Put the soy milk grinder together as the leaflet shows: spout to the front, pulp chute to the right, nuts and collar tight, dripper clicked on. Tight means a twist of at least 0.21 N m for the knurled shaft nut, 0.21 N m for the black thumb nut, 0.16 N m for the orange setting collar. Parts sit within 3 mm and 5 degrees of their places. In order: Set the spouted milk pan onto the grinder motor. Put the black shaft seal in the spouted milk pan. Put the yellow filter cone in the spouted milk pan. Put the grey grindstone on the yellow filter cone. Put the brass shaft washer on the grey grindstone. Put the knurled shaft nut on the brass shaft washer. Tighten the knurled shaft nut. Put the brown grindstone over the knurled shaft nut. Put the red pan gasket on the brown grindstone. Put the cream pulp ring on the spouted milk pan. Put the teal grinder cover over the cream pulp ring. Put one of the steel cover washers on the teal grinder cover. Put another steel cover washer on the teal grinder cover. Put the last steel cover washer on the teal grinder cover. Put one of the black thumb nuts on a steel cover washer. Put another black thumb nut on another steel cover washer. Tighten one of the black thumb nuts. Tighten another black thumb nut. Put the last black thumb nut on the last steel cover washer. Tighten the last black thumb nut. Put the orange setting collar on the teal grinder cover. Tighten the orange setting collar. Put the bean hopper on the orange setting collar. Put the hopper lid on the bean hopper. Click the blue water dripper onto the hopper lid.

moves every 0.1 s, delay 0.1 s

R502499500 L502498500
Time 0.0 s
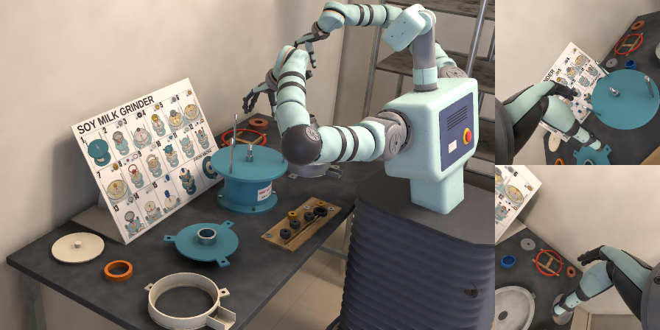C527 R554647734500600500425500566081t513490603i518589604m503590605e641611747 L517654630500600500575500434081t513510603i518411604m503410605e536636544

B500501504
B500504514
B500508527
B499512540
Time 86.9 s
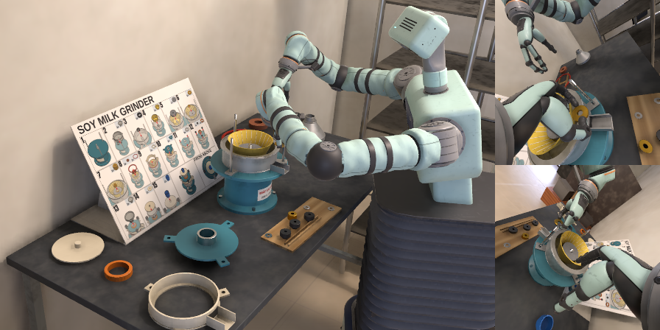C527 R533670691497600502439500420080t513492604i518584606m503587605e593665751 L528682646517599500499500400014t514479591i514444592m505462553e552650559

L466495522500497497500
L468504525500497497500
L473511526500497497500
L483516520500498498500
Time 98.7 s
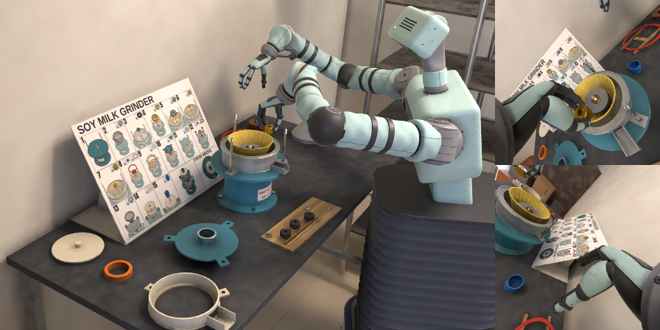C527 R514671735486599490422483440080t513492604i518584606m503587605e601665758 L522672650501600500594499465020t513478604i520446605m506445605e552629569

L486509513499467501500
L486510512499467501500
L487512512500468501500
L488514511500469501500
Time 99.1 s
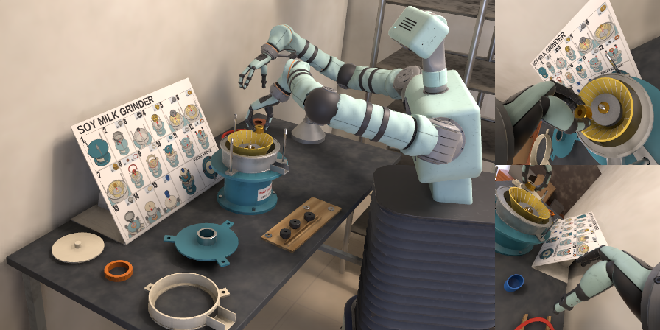C527 R514671735486599490422483440080t513492604i518584606m503587605e601665758 L515676656500600500599500514020t513478604i520446605m506445605e553625587

L490516509499471500500
L494516505499478500500
L498514501500486501500
L500507499500493501500
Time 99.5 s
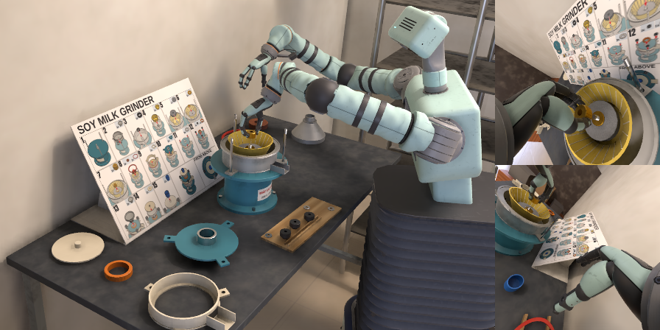C527 R514671735486599490422483440080t513492604i518584606m503587605e601665758 L511683660500600500586500550020t513478604i520446605m506445605e555627601

hold
L502499499
hold
hold
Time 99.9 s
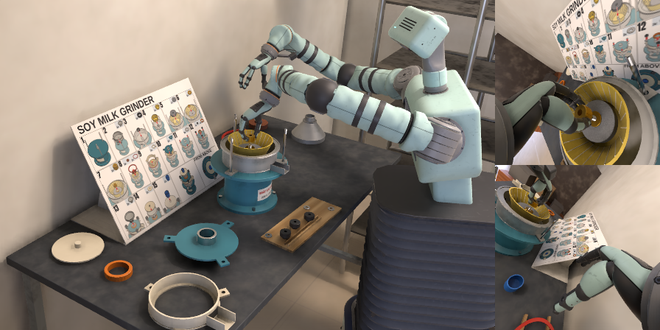C527 R514671735486599490422483440080t513492604i518584606m503587605e601665758 L511684659500600500584500554020t513478604i520446605m506445605e555627602

hold
L501500499t502484495i499507498
L502503499
L502505499
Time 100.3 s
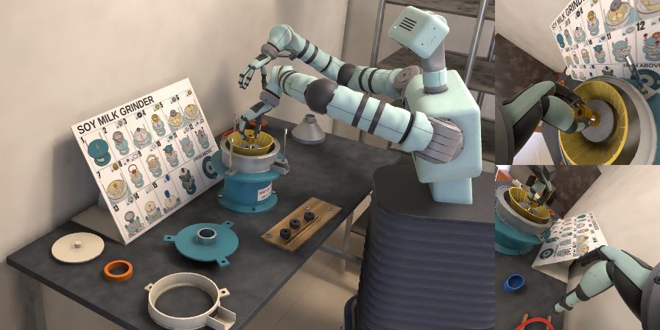C527 R514671735486599490422483440080t513492604i518584606m503587605e601665758 L511685660500600500584500554020t513478604i520446605m506445605e555628602

L501506499
L501507498
L501506498
L501503499
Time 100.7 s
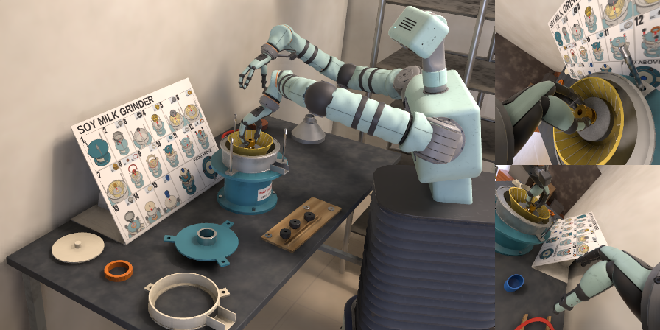C527 R514671735486599490422483440080t513492604i518584606m503587605e601665758 L511689660500600500584500554020t513478604i520446605m506445605e555630602

hold
hold
R501498499 L501499499501524499500
L501499499501548499500
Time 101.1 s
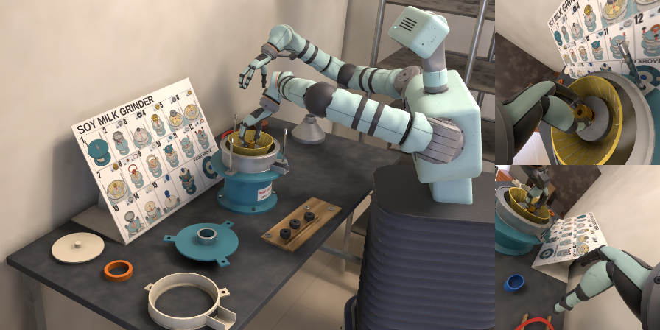C527 R514671735486599490422483440080t513492604i518584606m503587605e601665758 L511689660500600500591500541020t513477604i520446605m506445605e553631598

L502499499501555500500
L502499499500556500500
L502499500500557500500
L503499500501557500500
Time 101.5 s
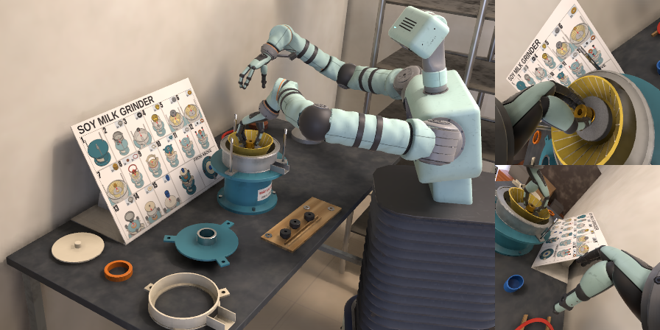C527 R514670735486599490422483440080t513492604i518584606m503587605e601665758 L511689660501600499591499459019t514477604i520446605m505445605e550640578

L503498499501557500500
L503498499501557499500
L502498499501556499500
L502498499501556500500
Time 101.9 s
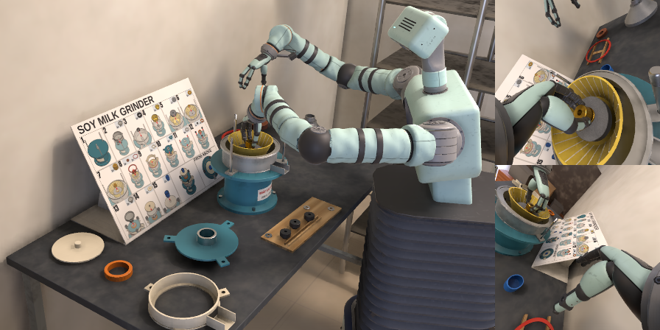C527 R514671735486599490422483440080t513492604i518584606m503587605e601665758 L511689660500600499528498404020t514477604i520446605m505445605e550651573

L503498499501556500500
L503498499501553500500t500489497i499505498m499507497
L503498499501537500500t500496499i500502499m500502499
L503498499500519500500t500501500i500499500m500499500
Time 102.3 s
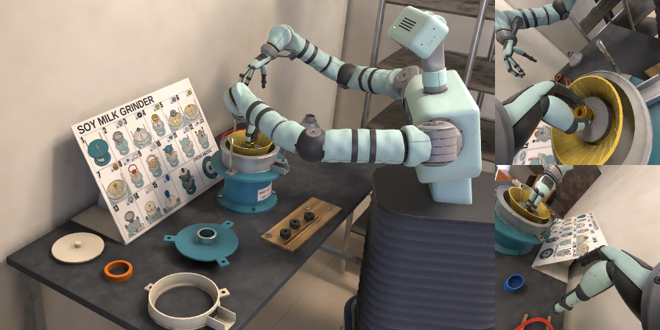C527 R514671735486599490422483440080t513492604i518584606m503587605e601665758 L511690660500600501457501410020t513479604i520446605m505445605e550654588

L503498498499509500500i500498501m501498501
L502498498499501501500t500500499i500497500m500497500
L500499499499478501500t500501500i500497500m500497500
L499499500499455500500t500502500i500497500m500497500
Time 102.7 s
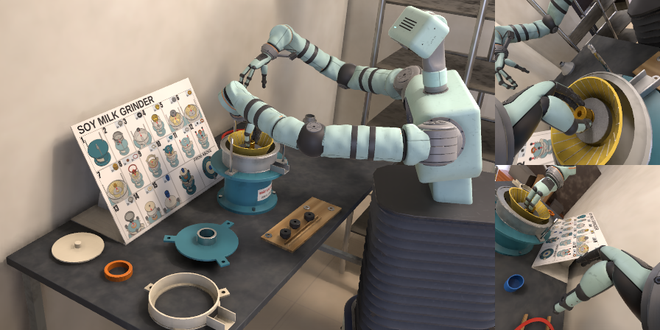C527 R514671735486599490422483440080t513492604i518584606m503587605e601665758 L511690660500600500463500407026t513481604i520443605m505442605e550654587

L500498498500446500500
L501498498501444501500t501500500i500498500m500498500
L502499499501444501500t500499500
L502498499501444500500
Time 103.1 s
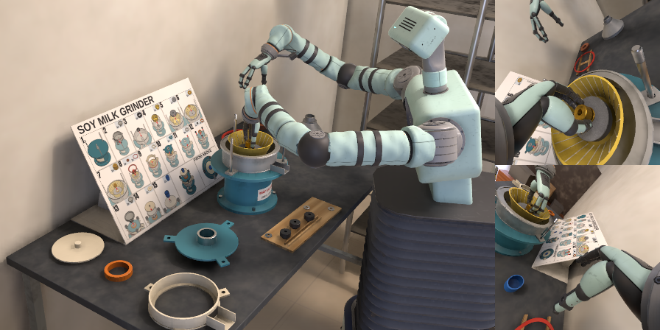C527 R514670735486599490422483440080t513492604i518584606m503587605e601665758 L511690660500600499544499410029t514482604i520441605m505440606e550649572

L501498499501444500500t499500500i500499500
L500498499500444501500
L500498499500444501500
L500498499500444501500t500498500i500502500m500503499e505477546
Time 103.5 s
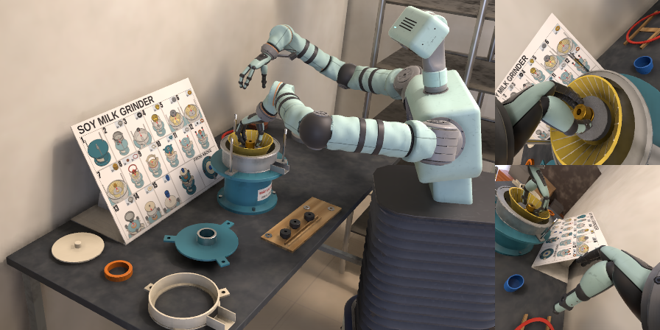C527 R514670735486599490422483440080t513492604i518584606m503587605e601665758 L511690660501600501597499474029t513481604i520440605m505439606e550638580

L501498498499444501500t500496500i500504500m500506499
L501497498498447501500i500504500m500505500
L501496498499461501500t500501500i500504500m500504500
L501497498499482501500i500504500m500499500
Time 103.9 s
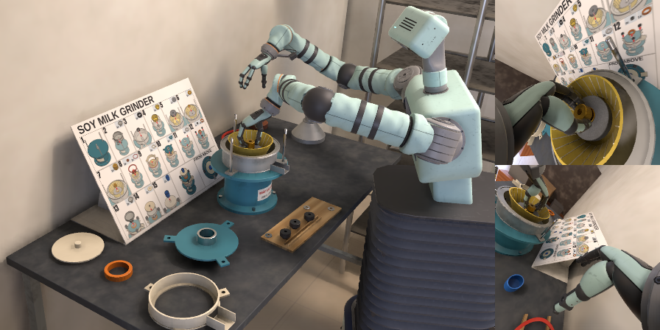C527 R514671735486599490422483440080t513492604i518584606m503587605e601665758 L511690659500600501589499546024t512480604i520444605m505444605e554630599

L501498498499515500500t500497500i499501500m500502500
L501498499500542500500t501490498i499503499m500504498
L502498499500554500500t501485496i499505498m500507497
L501498499500556500500t501484496i499507498m500507497
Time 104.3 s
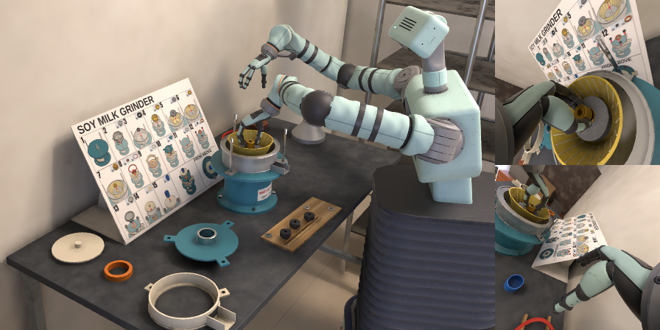C527 R514670735486599490422483440080t513492604i518584606m503587605e601665758 L511690660501600500600499501021t514478604i520444605m505444605e551635587

L501498499501557500500t500486496e495524458
L501498499501557500500t499486496i499508498m499508497
L501498499501557500500
L501498499501557500500
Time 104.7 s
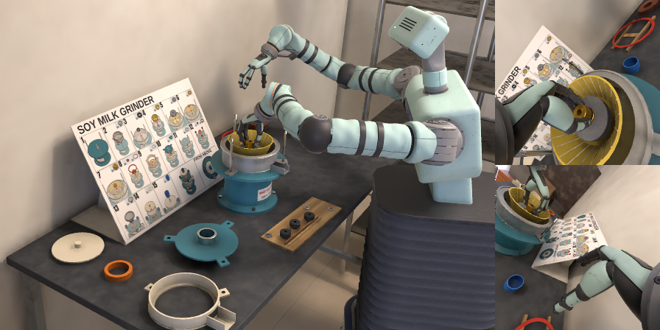C527 R514670735486599490422483440080t513492604i518584606m503587605e601665758 L511690660501600498566498425020t513477604i520445605m505445605e550644572

L501498499501556500500
L501498499501556500500
L501498499502557500500
L502498500502554499500
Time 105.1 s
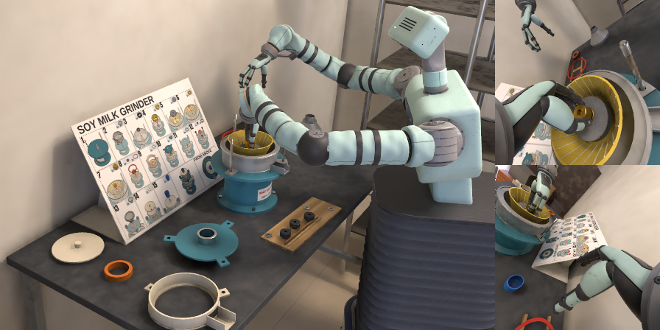C527 R514670735486599490422483440080t513492604i518584606m503587605e601665758 L511690660500600499487499401020t513477604i520445605m505445605e550653580

L502498500501533500500
L502497500501512500500
hold
hold
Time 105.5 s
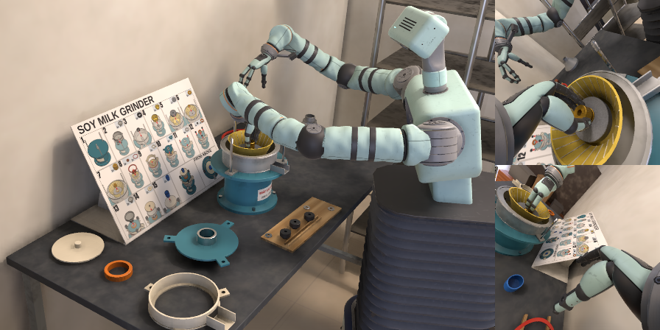C527 R514670735486599490422483440080t513492604i518584606m503587605e601665758 L511690660500600500458500409020t513478604i520446605m505445605e550653588

L502498500500504501500t499488497i499504499m500505499
L502498500500507501500t500496499i500501499m500502499
L502497500500507500500t500501500i500499500m500499500
L502498500500502500500t500501500i500499500m500498500
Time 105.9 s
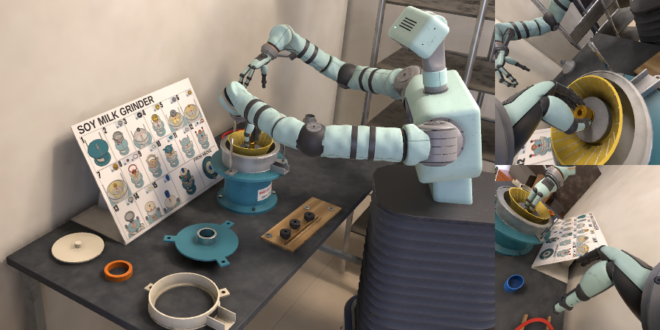C527 R514670735486599490422483440080t513492604i518584606m503587605e601665758 L511690660500600500451500413022t514480604i520445605m505445605e551653592

L501498499500479500500t499501500i500498500m500498500
L500498498500456500500t499501500i500497500m500497500
L501498497500446500500
L501498498501444501500
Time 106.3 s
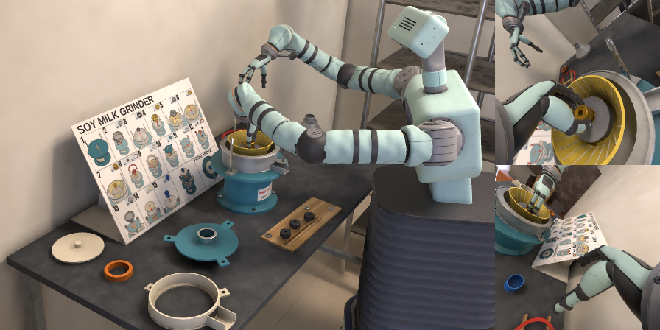C527 R514670735486599490422483440080t513492604i518584606m503587605e601665758 L511690660500600498503498400027t513482604i520443605m505442605e550653577

L501499499501444501500t500499500i500499500m500499500e500474480
L502499500501444500500i500498500m500499500
L501498499501444500500t500499500m501499500
L500497499501444501500
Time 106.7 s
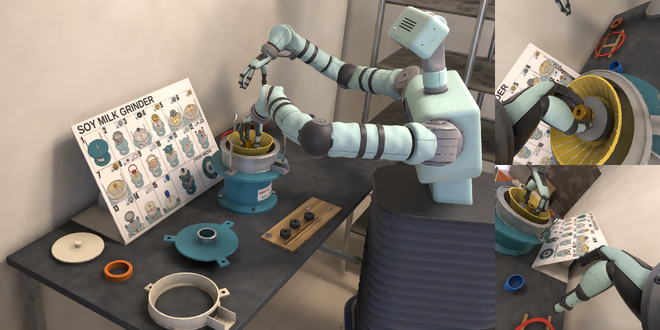C527 R514670735486599490422483440080t513492604i518584606m503587605e601665758 L511690660501600500577499437028t513481605i520441605m505441605e550640573

L500498499500444501500
L501498498499444500500t499497500i500501500m500502500
L501497498499444500500t499495500i500503500m500504500
L501497499499447501500t500495500
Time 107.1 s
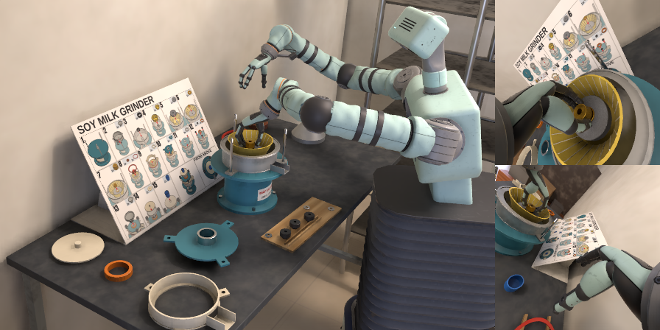C527 R514670735486599490422483440080t513492604i518584606m503587605e601665758 L511690659501600501599498517025t512479605i520441605m505442605e552631591

L501497499498461501500t501500500i500504501m500504501
L501497499498482501500m500499500
L501498498499515500500t501500500i500502500
L501499498500542500500t500492498m500504498
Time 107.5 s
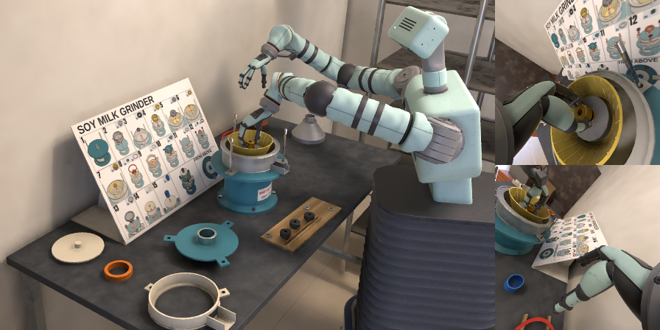C527 R514671735486599490422483440080t513492604i518584606m503587605e601665758 L511690660501600500592500540024t513480605i520444606m505443605e553630598

L501498498501554500500t501486497i499505498m500507498e488516452
L501498499501557500500t501481495i499507498m499509498
L502498500500557500500
L502498500500557500500i499508497m500508497
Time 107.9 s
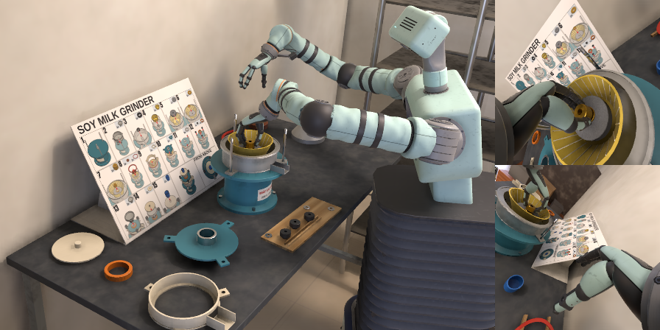C527 R514670734486599490422483440080t513492604i518584606m503587605e601665758 L511690659501600499591499459020t513477605i520444605m505445605e550637578

L501498500501557500500i499509497
L501498500501556500500t501484495
L502498500501556500500
R502498500 L502498500501556500500
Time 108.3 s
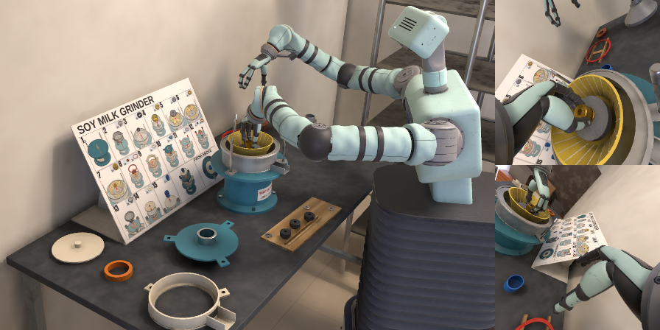C527 R514670735486599490422483440080t513492604i518584606m503587605e601665758 L511690660500600499529499404020t512477605i520445605m505445605e550649572

L502498500501556500500
L503498500501554500500t501487497i499505499m500506498
L504498500501537500500t500495499i500502499m500502499
L504497500500519500500t500501500i500499500m500499500
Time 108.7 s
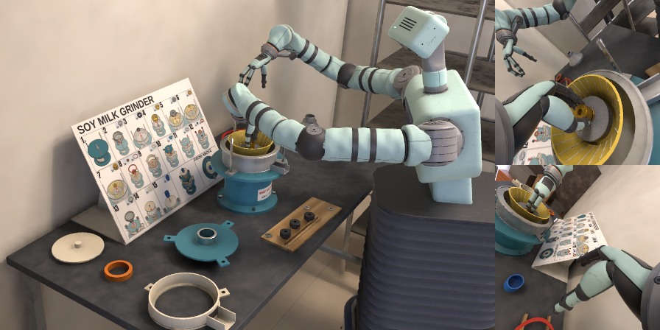C527 R514671735486599490422483440080t513492604i518584606m503587605e601665758 L511690660501600501458501409021t513479605i520445605m506446605e550653588

L503498499499509501500i500498500m500498500
L502498498499501501500t500500499i500497500m500497500
L501498499498479501500t500500499i500497500m500497500
L500499499498456500500t500501499i500497500m500497500
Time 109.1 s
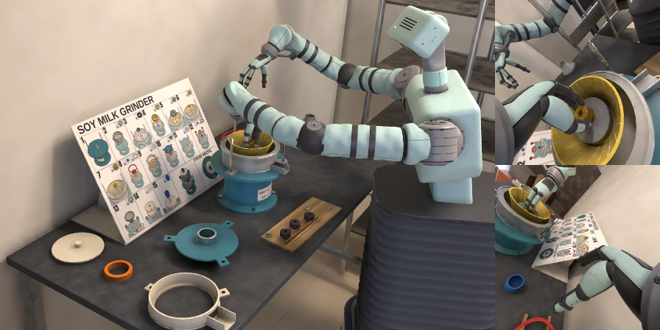C527 R514671735486599490422483440080t513492604i518584606m503587605e601665758 L511690660500600500463500407027t512482605i520442605m506443605e550653587

L501499497500446500500i500499500
L502498497500444501500e499481464
L502498499500444501500m500499500
L501499499501444500500i500499500
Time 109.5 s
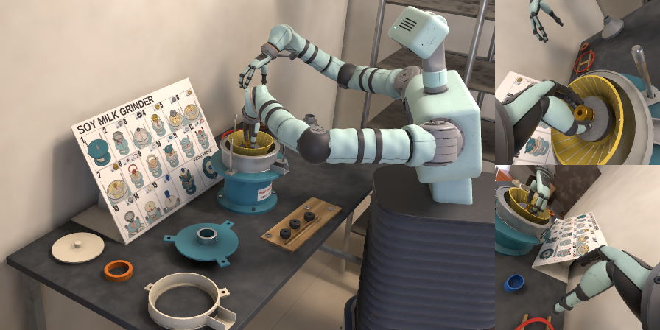C527 R514670735486599490422483440080t513492604i518584606m503587605e601665758 L511690660500600498544498410029t513482604i520441605m506441605e550645572

L501498499501444500500
L500498498500444501500
L500498498500444501500
L500498498499444501500t500498500i500501500m500502500
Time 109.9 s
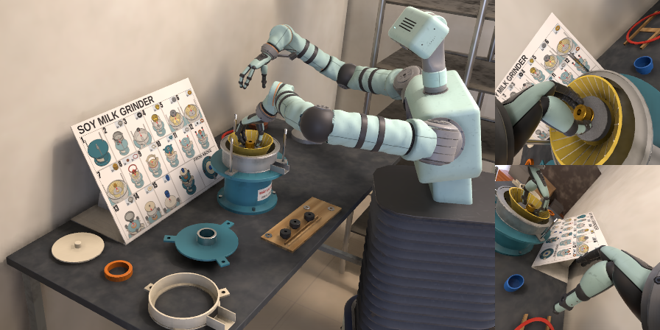C527 R514670735486599490422483440080t513492604i518584606m503587605e601665758 L511690660502600501597499474029t513482604i520440605m506440605e550634581

L500498498498444501500t500496500i500503500m500505500
L501497498498447501500
L502497499499462502500t500497500i500503500m500505500
L502497499499478501500t500501500i500503500m500505500
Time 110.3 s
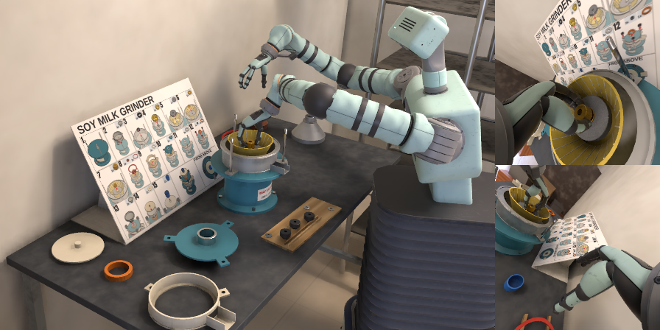C527 R514671735486599490422483440080t513492604i518584606m503587605e601665758 L511690660500600501589499546024t512480604i520443605m506444605e554628600

L501497498499490500500i500503501m499500500
Li500504500m500500499
Lt501496500i499500500m500503499
Lt501490498i499502499m500506498
L501499499500504500500t501492499
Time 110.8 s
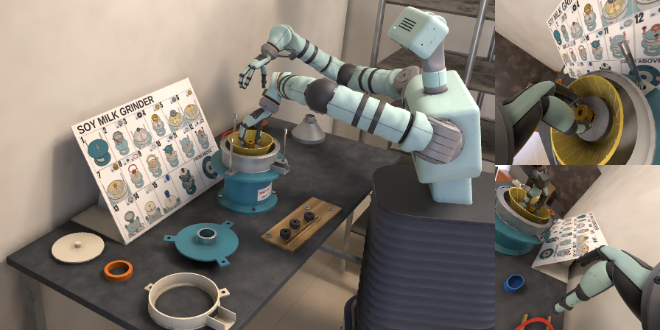C527 R514670735486599490422483440080t513492604i518584606m503587605e601665758 L511690659500600500584500554023t512480604i520444605m506445605e555628603

L501499499500524500500t501492498i499504498
L501499499500545500500t501491498m500506498e487510459
L501499499500554500500t501489498i500505499m500507498
L501499499501556500500t500488497m500507497
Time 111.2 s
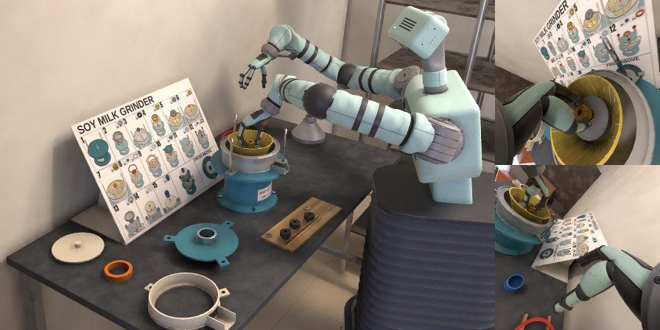C527 R514670735486599490422483440080t513492604i518584606m503587605e601665758 L511690660501600499599500511021t513479604i519445605m505446605e551631587

L502499500501556500500t500486496i499506498m500508497
L502499500501556500500t500486496i499507498
L502498500501556499500
L502498500501556499500
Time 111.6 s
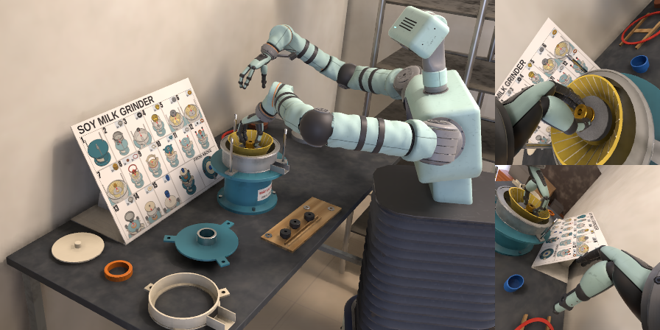C527 R514671735486599490422483440080t513492604i518584606m503587605e601665758 L511690660500600499573499432020t512478604i520445605m506445605e550642572

L502498500501556500500
L502498500501557500500
L502498500501557500500
L503498500501553500500t501489498i499504499m499506498
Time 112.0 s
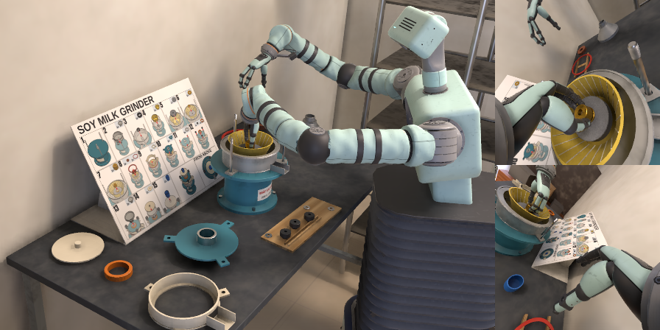C527 R514670735486599490422483440080t513492604i518584606m503587605e601665758 L511690660501600499497499400020t512478604i520445605m506446605e549652580

L504498499501536501500t500496499i500501499m500502499
L504498499500519501500t499500500i500499500m500499500
L503498499499509501500t500501500i500498500m501497500
L502498498498501501500i500497500m500497500
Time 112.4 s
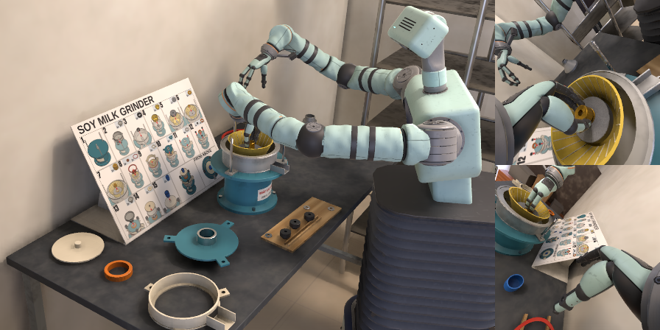C527 R514670735486599490422483440080t513492604i518584606m503587605e601665758 L511690660500600501452501412023t512481604i520445605m505446605e550652591

L501499498498479500500t500501499i500497500m500497500
L500499499499456500500e495499456
L500498498500446501500
L501498497500444501500
